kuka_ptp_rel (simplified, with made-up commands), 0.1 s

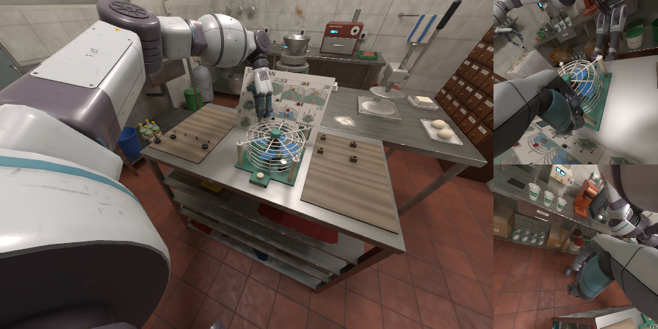R joints 167 53 -136 89 -46 115 32, 620 -440 284, 0 0 -100, -100 9 0, 36, tips 21 30 153, 30 86 155, 6 86 155. L joints -37 125 56 64 142 -95 -115, 741 495 146, 1 -1 -100, 45 89 0, 26, tips 23 -34 154, 31 -81 155, 6 -79 154. Torso joints 363. Base. Head 45 45. Camera 216 57 495, 50 50 -70, 71 -71 0

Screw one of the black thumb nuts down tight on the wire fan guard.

R: GRIP(35.6)
L: PTP_REL {A1 1.10, A2 -1.94, A3 -0.43, A4 2.31, A5 0.44, A6 4.34, A7 5.98}
L: GRIP(36.1)
